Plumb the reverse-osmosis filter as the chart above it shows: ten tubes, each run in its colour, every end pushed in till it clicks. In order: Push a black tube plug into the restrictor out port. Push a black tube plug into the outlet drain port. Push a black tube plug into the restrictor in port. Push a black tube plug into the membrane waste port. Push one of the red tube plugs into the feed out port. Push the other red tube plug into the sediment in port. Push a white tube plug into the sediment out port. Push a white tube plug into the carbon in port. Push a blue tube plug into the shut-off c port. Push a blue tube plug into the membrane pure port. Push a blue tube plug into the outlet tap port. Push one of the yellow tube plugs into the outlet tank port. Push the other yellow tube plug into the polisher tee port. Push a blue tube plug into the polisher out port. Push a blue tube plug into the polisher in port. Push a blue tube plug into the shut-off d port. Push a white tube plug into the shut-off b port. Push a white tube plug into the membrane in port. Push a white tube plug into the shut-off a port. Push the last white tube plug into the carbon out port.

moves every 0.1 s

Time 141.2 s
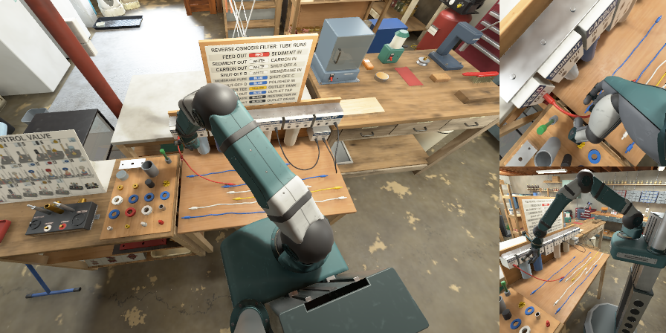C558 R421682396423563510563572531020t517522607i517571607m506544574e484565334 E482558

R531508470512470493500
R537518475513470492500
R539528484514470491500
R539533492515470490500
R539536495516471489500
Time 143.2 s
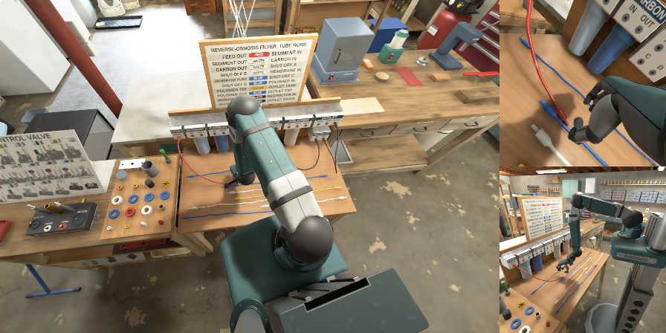C558 R479730379489599496472500596020t517522607i517571607m506544574e497590354 E482558

hold
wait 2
R494505498501496499500t501505500i501495500
R488510496502492497500
R485516494502489495500
R485519493502488495500i500495500
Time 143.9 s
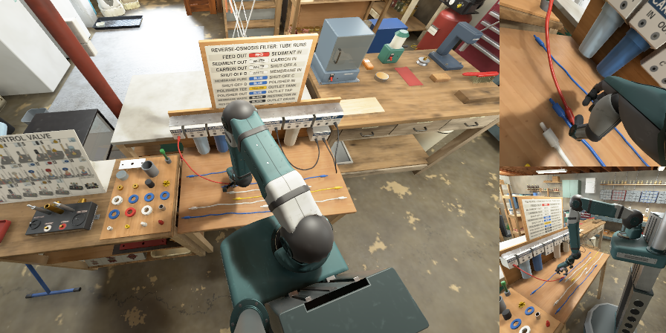C558 R475734377494600498461500592013t518527607i518566607m506544574e494593354 E482558

R490520495501492496500t500502500
R495518498501496498500t499497500i500495500
R498511499i500495500
Ri500495500
Ri501495500
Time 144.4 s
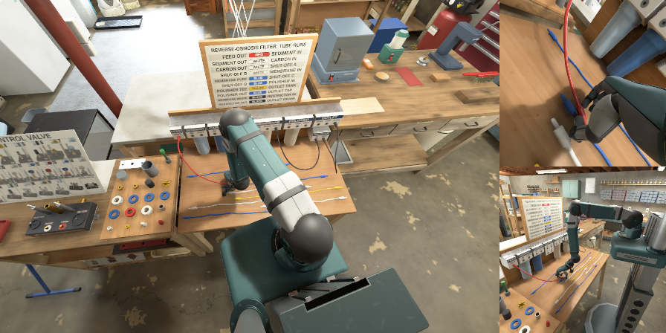C558 R473740376497600499455500589012t517525606i518559608m506544574e491600353 E482558

R500500500i501495500
Ri501495500
Ri500495500
Rt500503499i500498499
Rt501510497i501493496m500500498
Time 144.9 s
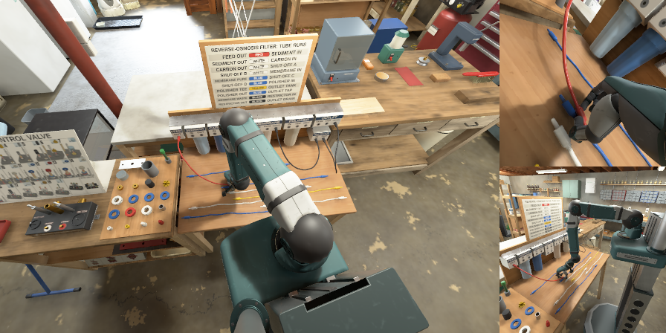C558 R473740376497600498456500590008t517526606i519554608m506543574e491600353 E482558

Rt502516494i503489492m500500497
Rt501512496i502491495m500500497
Rt501511495i502489494m500500497
Rt500511495i502488494m500500497
R500500500500500500500t501511494i503486493m500500497
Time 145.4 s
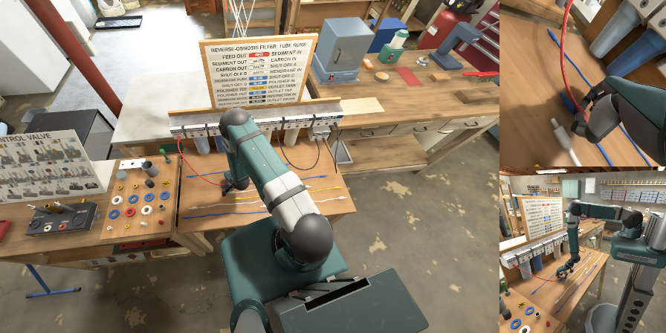C558 R473740376497600498456500590002t518532607i520555608m506544569e491600353 E482558

Rt500512493i502485492m500500497
Rt501513492i503484490m500500497
R500501500t501515491i504482489m500500497
Rt501517489i504481487m500500497
Rt502519488i505479486m500500497
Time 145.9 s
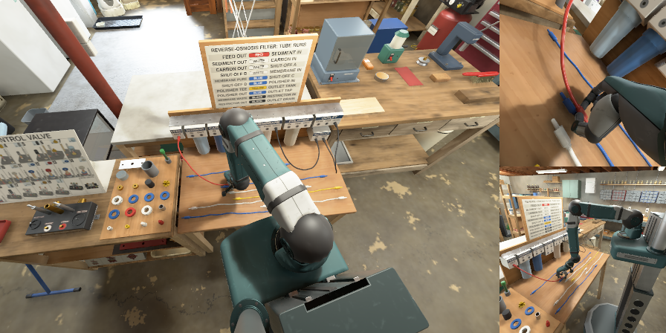C558 R473740376497600498456500590002t518532608i519554609m507544565e491600353 E482558

Rt502520487i505479485m500501498
hold
R500500500m500501499
R500491500
R500481500500499499500
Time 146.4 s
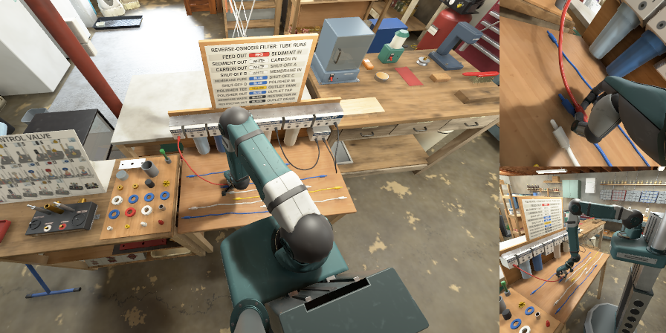C558 R473738376497600498455500590003t519532608i519554609m507545563e491598353 E482558

R497473500500495496500
R493469500499490493500
R487465499499484490500
R482460498499480488500
R477454497499476486500
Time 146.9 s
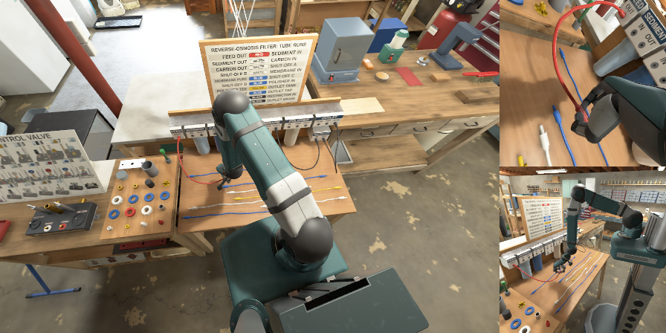C558 R469722376510599499439508579003t519532608i519554609m507545563e490580347 E482558

R473450498498474485500
R468449501498472485500
R463451505498471485500
R458455511498470485500
R454461517498470486500
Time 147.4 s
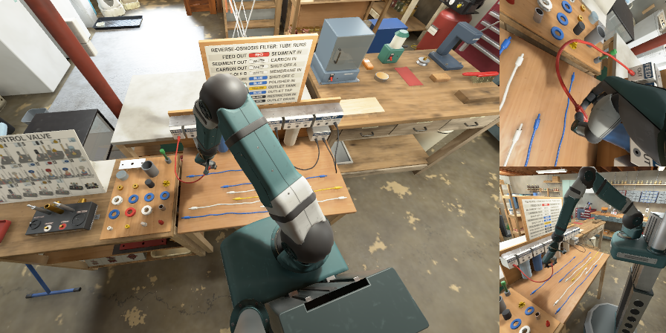C558 R451696379537593510412531535003t519532608i519554609m507545562e488562334 E482558

R451469524498470487500
R451476531498472487500
R457487537497475488500
R466496541497478490500
R477505541497482492500
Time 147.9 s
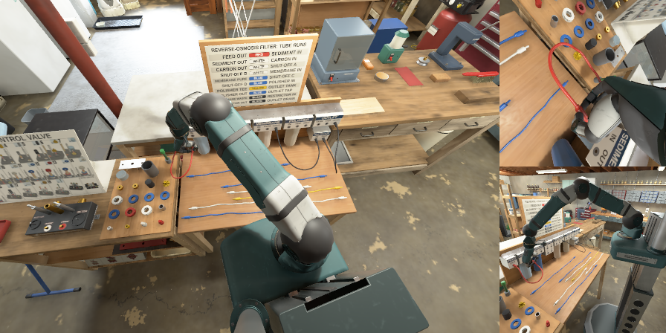C558 R431687397547584525414551492002t519532608i519554609m507545562e480574336 E482558

R486509539498486494500
R493510531499492496500
R497508523
R499504514500500500500
R499502507
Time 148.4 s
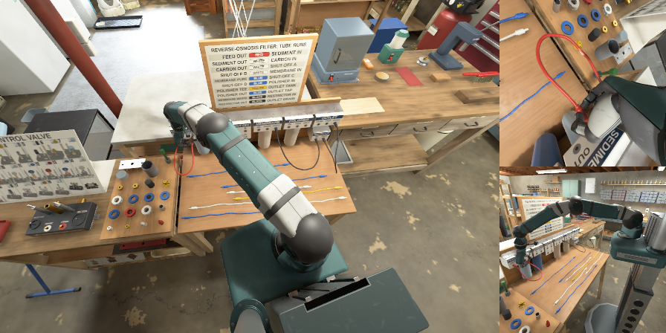C558 R428691410549583527418555483003t519532608i519554609m507545562e477594343 E482558

hold
hold
hold
hold
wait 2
R501501503501496500500
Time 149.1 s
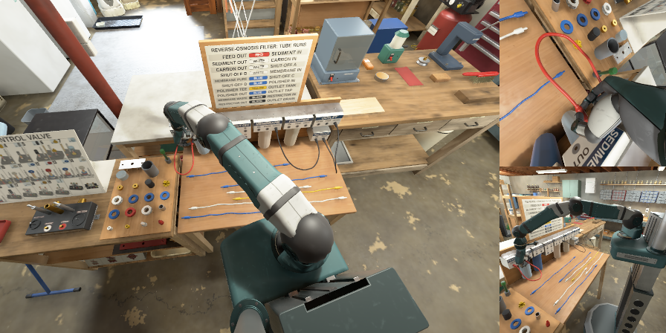C558 R428691410549583528418555483003t519532608i519554609m507545562e477595343 E482558

R501502505501493499500
R501504507501491499500
R501504507501491499500
R501502507501494499500
R500500507
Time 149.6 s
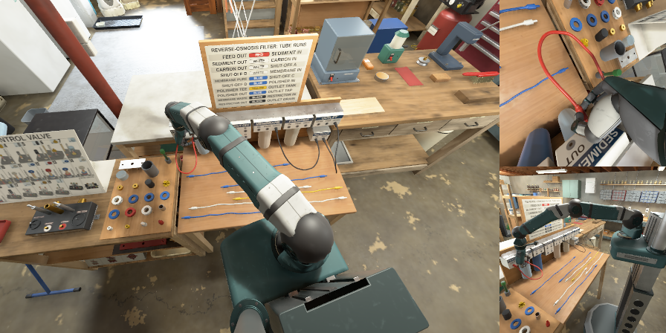C558 R428693414546581535422556473003t519532608i519554609m507545562e478599344 E482558

R499500506
R499500505
hold
R500499503
R499498503
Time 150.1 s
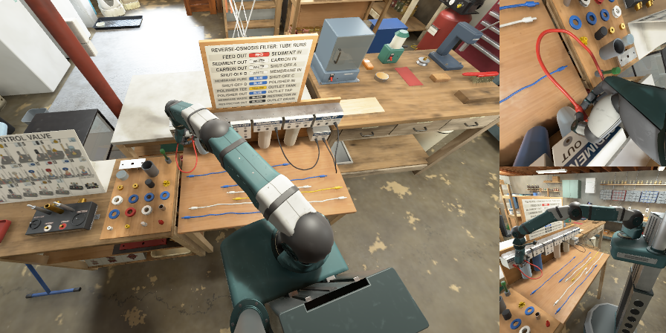C558 R428693416546581536422556473002t519532608i519554609m507545562e478602345 E482558

R499498503
R499498504
R499498504500501500500
R499498504
hold
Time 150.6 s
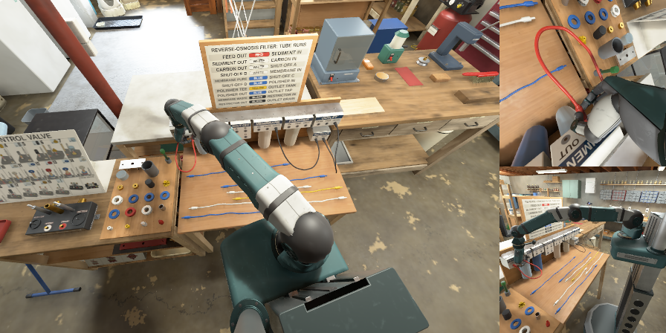C558 R427692417546581535422556473002t520532608i519554609m507545562e478604345 E482558

hold
hold
hold
hold
hold
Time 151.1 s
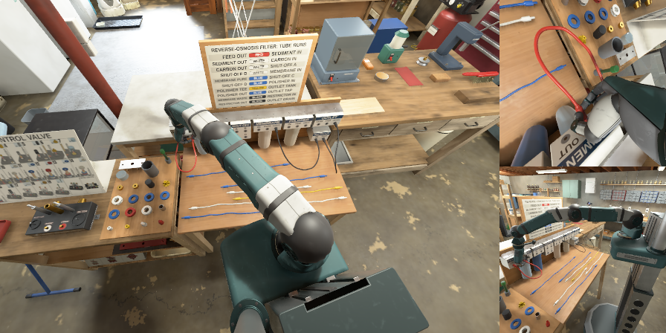C558 R427692417547581535422556473002t520532608i519554609m507545562e478604345 E482558

R500499501504497502500
R500499501507495504500
R500498500508494505500
R500498501508494505500
hold
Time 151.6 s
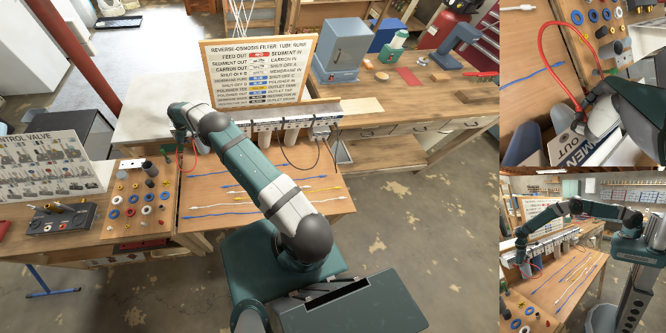C558 R427692417538580547421554473002t520532608i519554609m507545562e479593344 E482558

hold
R499499501501500501500
hold
hold
hold
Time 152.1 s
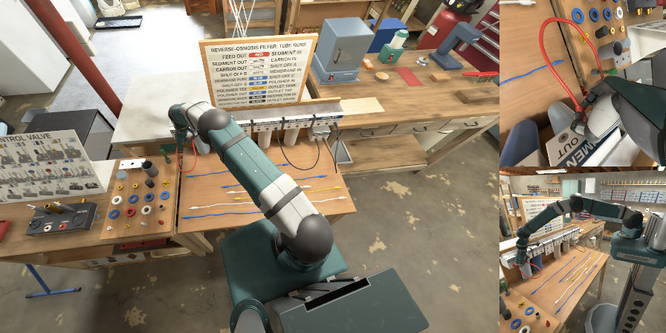C558 R427692417537579549420554473003t520532608i519554609m507545562e479591343 E482558

hold
hold
hold
hold
R499497502t499519487i505478484
R499496504
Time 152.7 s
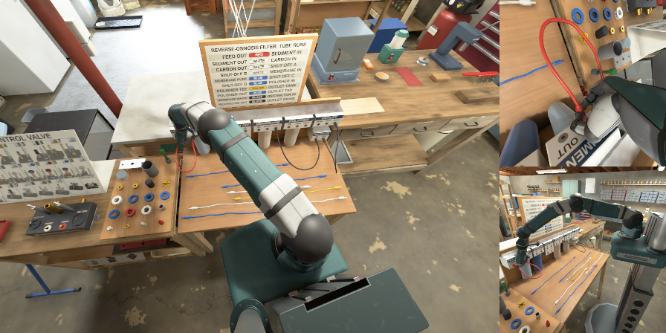C558 R427692417537579548420554473003t520532608i519554609m507545562e479591343 E482558

R498496506
R498496508
R498496510
R498496511500501500500
R498496512
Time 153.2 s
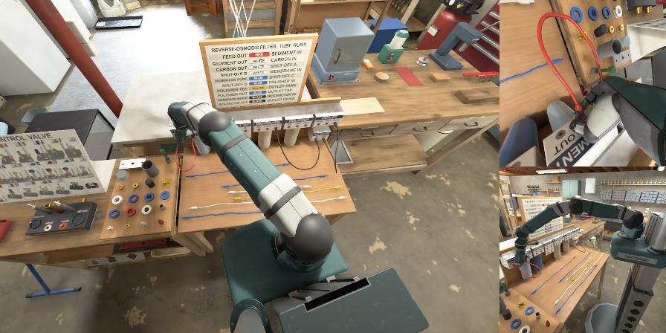C558 R426691420538579548420554473003t522532608i519554609m507545562e479594344 E482558

R498497511
hold
hold
hold
R499497506t498514493i503484490
R500498504t499504498i501495498
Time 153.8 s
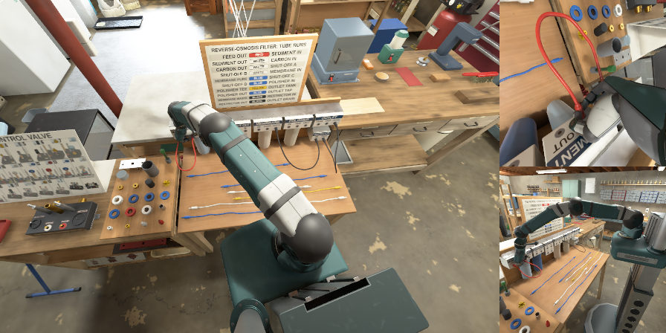C558 R426691420538579548420554473002t523532608i519554609m507545562e479596345 E482558

R500498502t500499500i500501500
R501499500t500496500i500503500
R500499497500500500500t499494500i499506499m500500501
R499498494500499500500t496487499i498517498m500499505
R496491489500498500500t495493499i497516497m500498507
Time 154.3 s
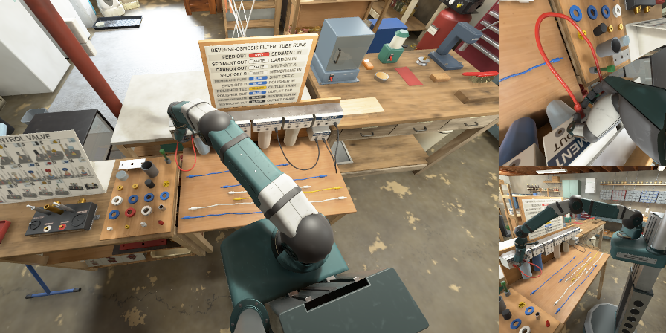C558 R426691419537579549420554473013t522525608i518562609m507545564e479593343 E482558

R495485482500498500500t496498499i499509499m500498508
R500482471500500501500i500501500m500500506
R508482460500503502500t499502500m500501504
R517484451499510505500i500498500m500501503
R526488446498517507500
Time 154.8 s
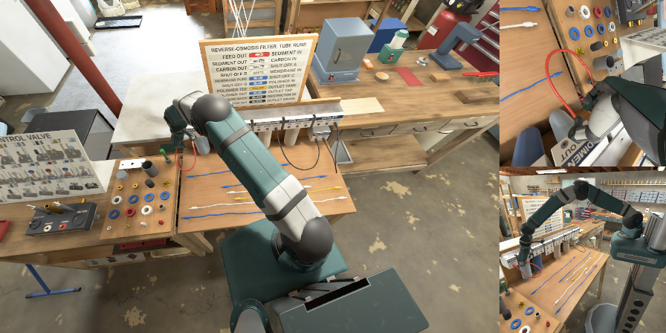C558 R428683403536581547417550477019t518523607i517571608m507544573e480572336 E482558

R535497448497522509500t499500500
R542507453497524510500
R549518462497527510500
R553524470497528510500
R555528475497529511500
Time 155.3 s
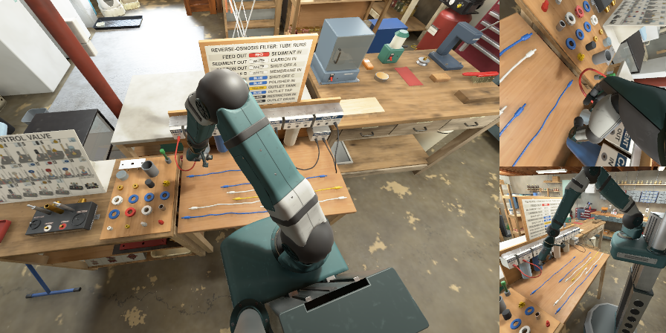C558 R450688380537589528407534514019t517523607i517570608m507544574e489556329 E482558

R555529476497530511500
R555530476497531511500
R555529477497531512500
R555528478498531512500
R555528478498531512500
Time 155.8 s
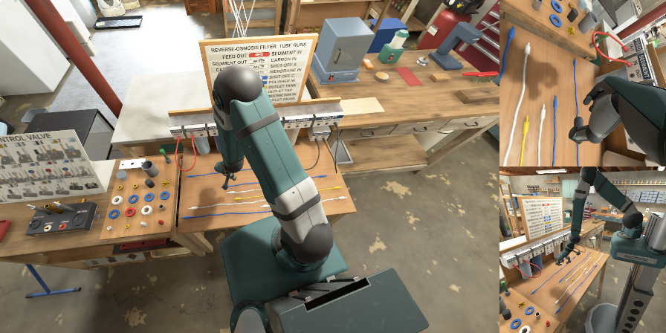C558 R477703366525597506423517562019t517523607i517570608m507544574e496559337 E482558

R554527478499531512500
R553526478499531512500
R551525479500531512500
R549525480500531512500
R547525480501531512500
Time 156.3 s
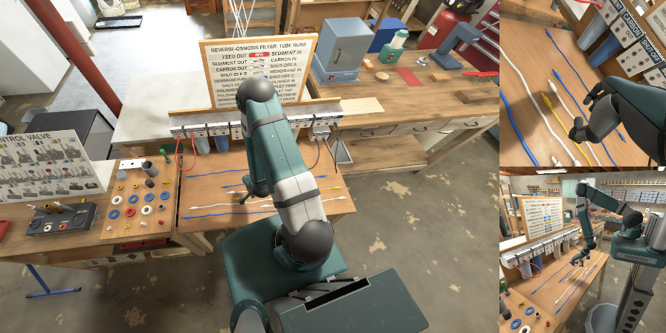C558 R502716354503600496465505594019t517523607i517570608m507544574e506577354 E482558

R545523481501530511500
R540520482502527509500
R534517485502523508500
R528514488502520506500
R523512490502516505500
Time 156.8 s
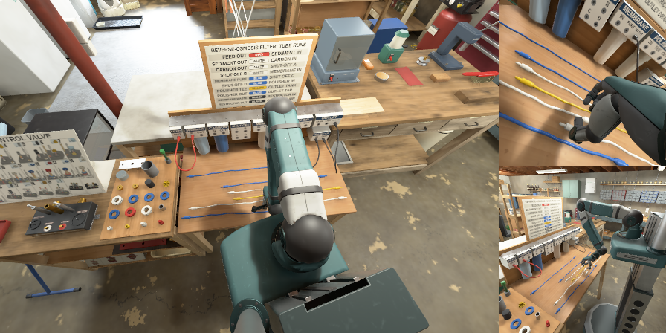C558 R519726346485599501510501599019t517523607i517570608m507544574e524599363 E482558

R519510492501512503500
R516508493500509501500
R510505496500505500500
R505502498500502500500
hold
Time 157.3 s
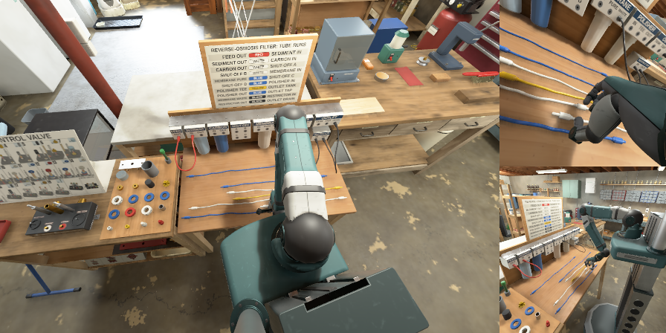C558 R526729343482598504524500597019t517523607i517570608m507544574e532607365 E482558

hold
hold
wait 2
R496509501501500501500t501505500i501495500
R493518501501501503500
R491524502501501504500i501495500
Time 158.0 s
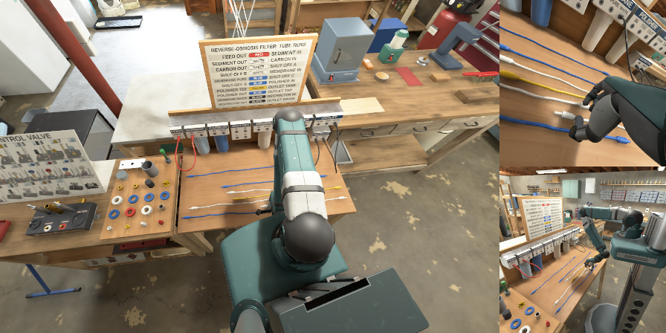C558 R524733343480598505524500597014t517527607i518566608m507544574e530611365 E482558

R492525502501501503500i500495500
R495522501t500502499i500495500
R498517500500500501500i500495500
R499509500t500503500i501495500
Rt500503500i501495500
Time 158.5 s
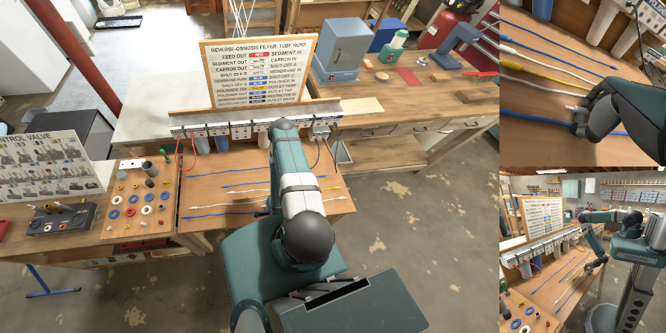C558 R522742344477597506525500597007t518530606i518559608m507544574e528620364 E482558

Rt500504501i501495500
Rt500503499i500496498
Rt501512495i502490494m500500497
Rt502519490i503484489
Rt502520489i504483488m500500497
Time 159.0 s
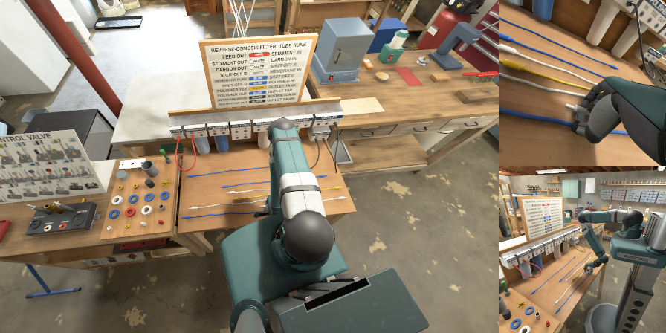C558 R522742344477597505525501597002t518533606i520556607m507544572e528620364 E482558

Ri503483489m500500497
Rm500500497
Rm500500497
Ri504482489m500500497
R501500501
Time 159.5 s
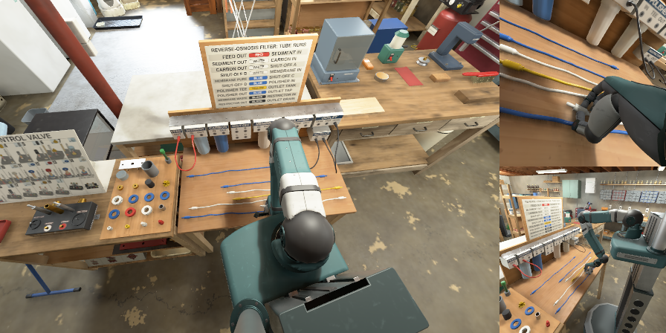C558 R522742344477597505525500597001t518534606i519556607m507544568e528620364 E482558

R501491501t502519489m500500497
R500480502
R494467505501498500500m500500497
R487459510501496501500
R474457519500492501500
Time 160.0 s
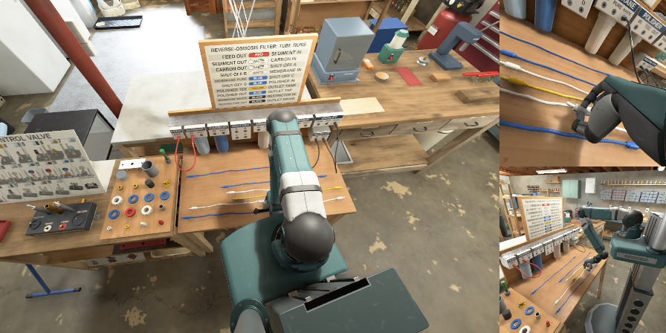C558 R520730346476597506522500597001t519534606i519556608m507544564e525607364 E482558

R463459528500489502500m500501499
R456461532500489502500
R455462532500490502500
R455461532500491502500
R454461533500492502500
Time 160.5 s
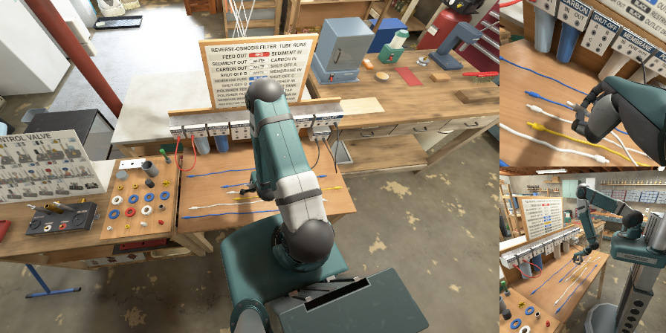C558 R499710361473596501505500600002t519534606i519556608m507545563e509575354 E482558

R454461533500493502500
R454461532500494502500
R455461532500495503500
R455461532500495503500
R455461532500496502500
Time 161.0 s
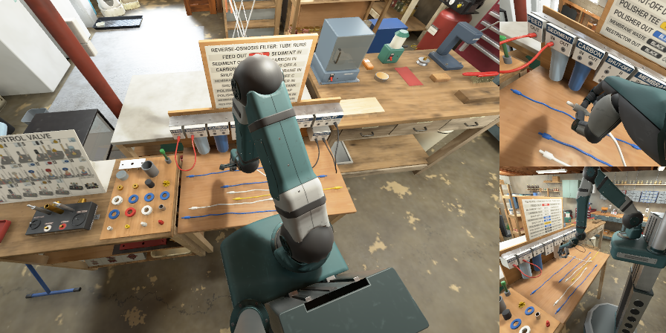C558 R476690378469595498494500600002t519534606i519556608m507545563e504554337 E482558

R455461532500496502500
R454461533500497503500
R455466532499499503500
R456485527493505506500
R460507521488512508500
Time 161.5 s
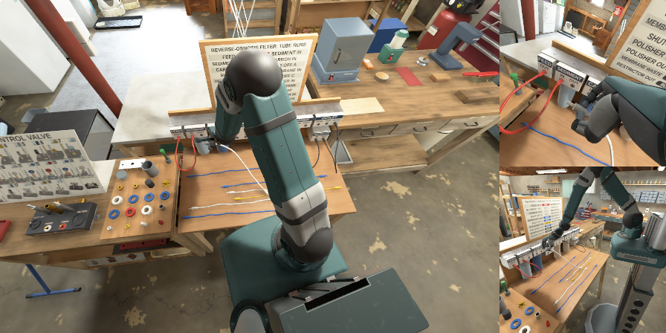C558 R453673394464593494492504600002t519534606i519556608m507545563e501549331 E482558

R472521513483519509500
R485523507481523509500
R493519503481526509500
R496515503482527508500
R496513503482528506500
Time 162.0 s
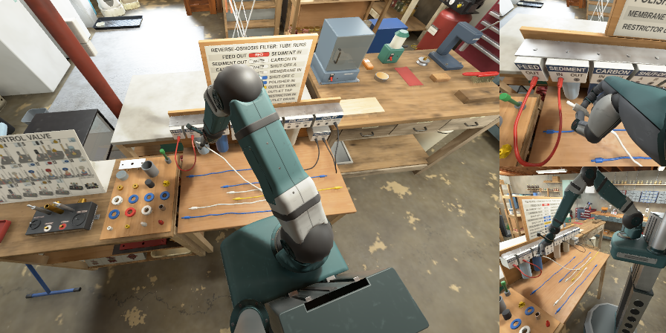C558 R443683398445582484529536589002t519534606i519556608m507545563e494559337 E482558

R496511504482528505500
R497509504482529504500
R497508504483529503500
R496508505484529501500
R495508506486528500500
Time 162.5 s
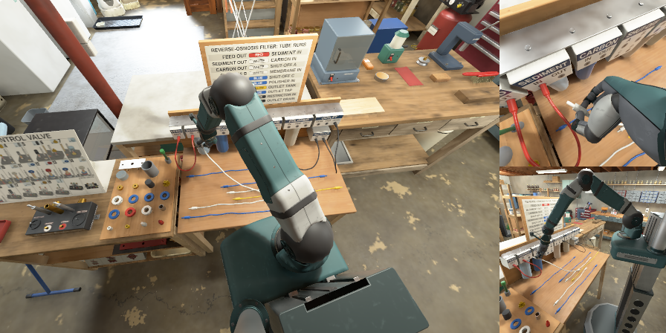C558 R440687400433574492562561549002t519534606i519556608m507545563e491565339 E482558

R496507507488526500500
R496506509490524499500
R497505513492520498500i504481487
R497505515493516498500
R498504514496512499500
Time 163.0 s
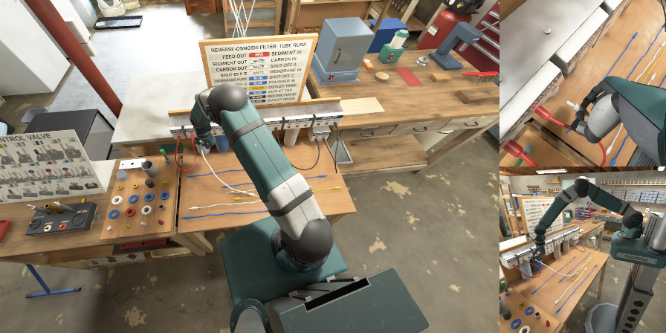C558 R438691406434575505575565510002t519534606i519556608m507545563e488573343 E482558

R498503511497508499500
R499501507499504499500
R500500504500502500500
hold
R500500500500500500500
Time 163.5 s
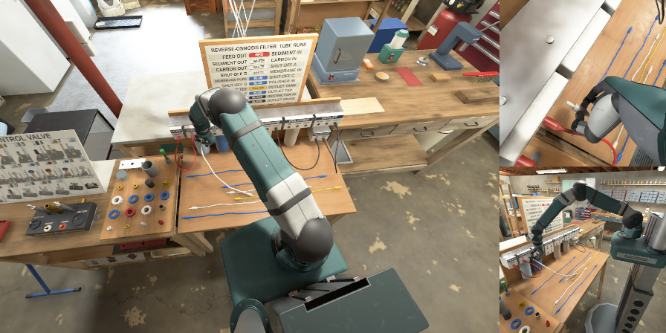C558 R438692409435576509576565502002t519534606i519556608m507545563e488577344 E482558

hold
hold
hold
R500499506499501499500
R500499511498501499500
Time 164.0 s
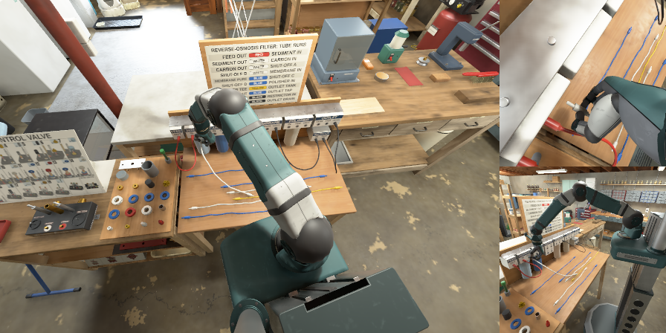C558 R438691411436576509577564501002t519534606i519556608m507545563e488578345 E482558

R500500512498501499500
R499501509
R499500508500501500500
R500500507
hold
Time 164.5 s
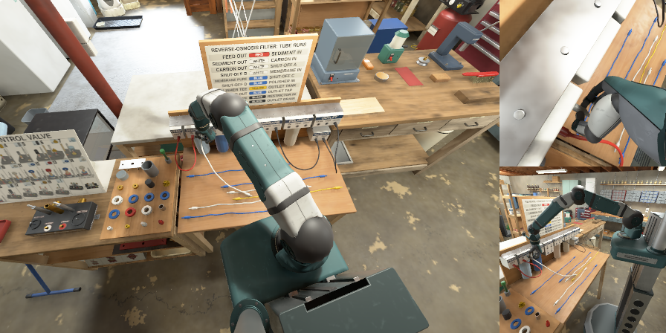C558 R438692415437577508577563499002t519534606i519556608m507545563e488582347 E482558

R500499503
hold
R500499503
hold
hold
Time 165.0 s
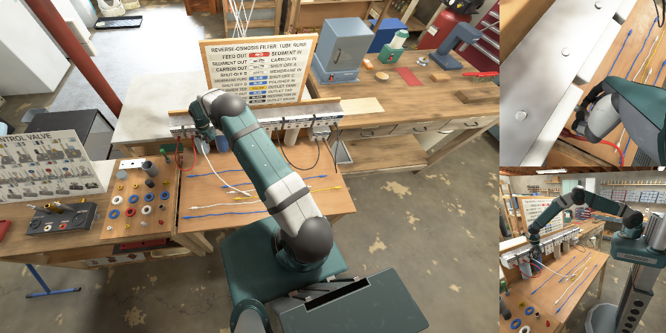C558 R438692416437577508577564499002t519534606i519556608m507545563e488582347 E482558

hold
R499499503
R499499506500501500500
R498499507
R498498508
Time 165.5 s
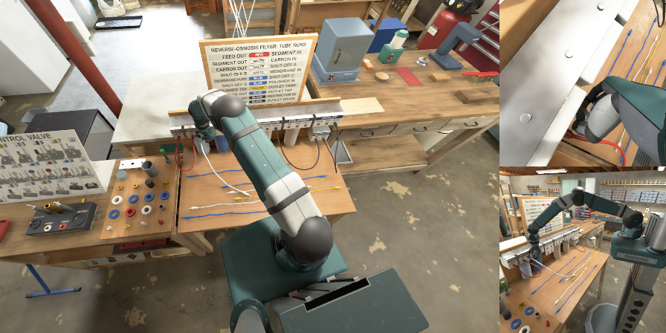C558 R437692417437577509577563498001t518534606i519556608m507545563e488584348 E482558

R497498509
R496498511
R496498511
R497497511
R496497508
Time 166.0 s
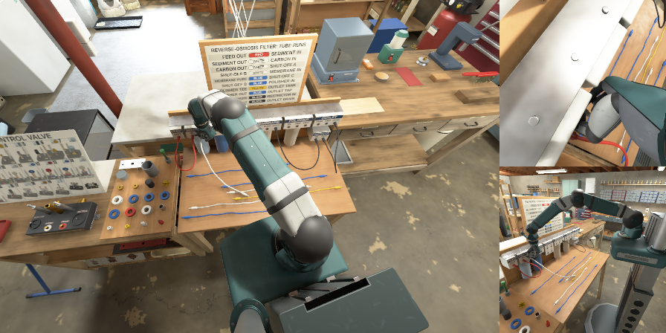C558 R437692419437577509577563498001t516535606i519557608m507545563e487586349 E482558

hold
hold
hold
hold
R497498506t502509495i502489494
R498498504t500499500i500499500
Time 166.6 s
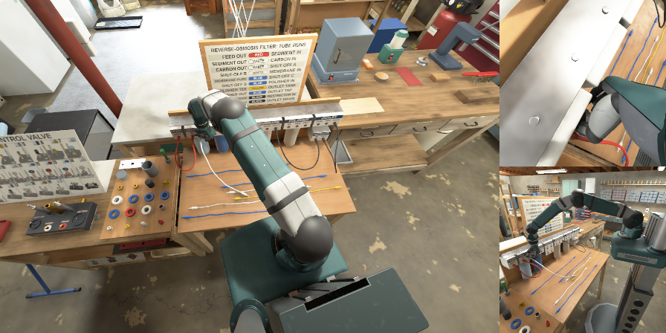C558 R436692419437577509577563498001t516535606i518557609m507545563e487586349 E482558

R499498502t500498500i500502500
R500499500t500495502i500503500
R501499498t499489500i499510498m500499503
R503496496t500488500i499514498m500499507
R508491494t501493499i499511498m500498507
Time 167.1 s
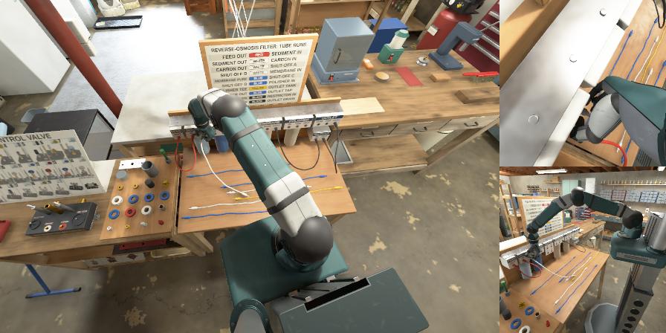C558 R437690418437577509577564499019t516524606i517570608m507544567e488584348 E482558

R514486490500501500500t501498500i499504500m500499507
R518483481501499500500i500499500m500500505
R519483471501496500500
R518486465504488501500i500499500
R518490463507481502500
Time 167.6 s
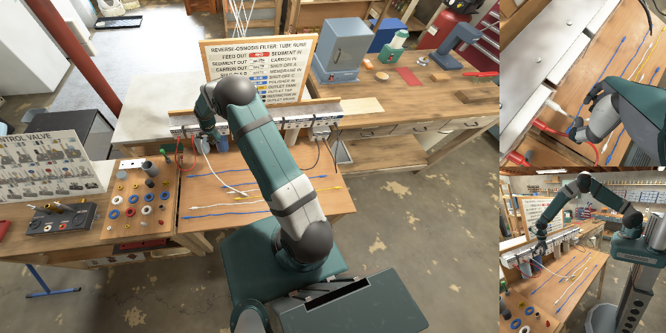C558 R446683405435575506576565510019t517523606i517571607m507543573e493567342 E482558

R523496459509475501500m499500501
R529503456511472500500
R535516459513471500500
R539528464514472498500
R541538471515473497500
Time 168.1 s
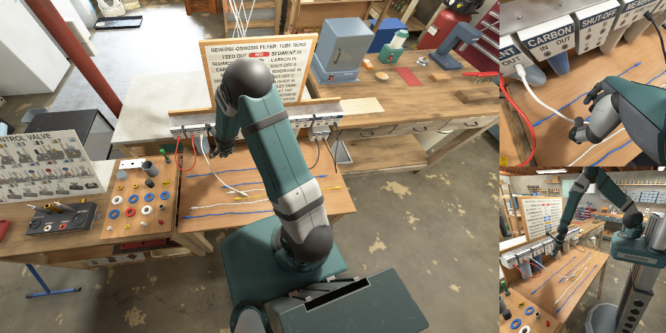C558 R463690384436576490559556558019t517523606i517571607m506543574e499555336 E482558

R540542475516474495500
R541544476517475494500
R541543476518476492500
R540542476518477491500
R539541477518478489500
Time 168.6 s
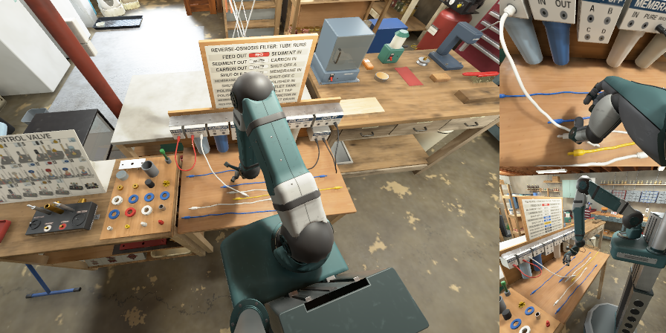C558 R484712371452587490531527591019t517523606i517571607m506543574e502570348 E482558

R536538479516481489500
R532534481515484489500
R526528483512487490500
R521523486510490492500
R517518490507495495500
